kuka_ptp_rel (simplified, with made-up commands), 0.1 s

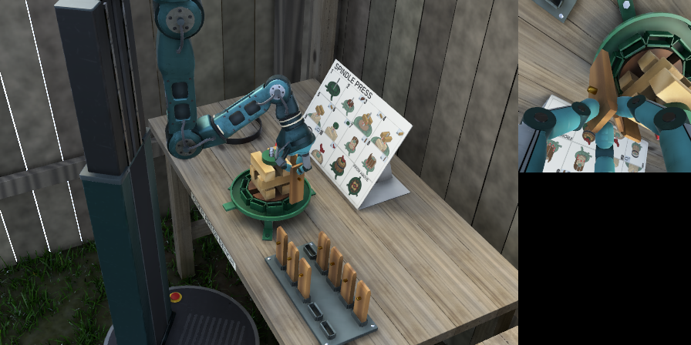R joints -22 -7 131 -25 -100 -120, 348 89 226, 3 23 -97, -71 69 15, 17, tips 0 -15 153, 15 9 154, -15 9 154. Torso joints 835. Base. Camera 506 -1269 1302, -15 76 -63, 98 19 1

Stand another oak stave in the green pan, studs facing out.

PTP_REL {A1 -2.24, A2 -0.44, A3 -0.67, A4 0.14, A5 1.15, A6 -0.24}
GRIP(1.8)
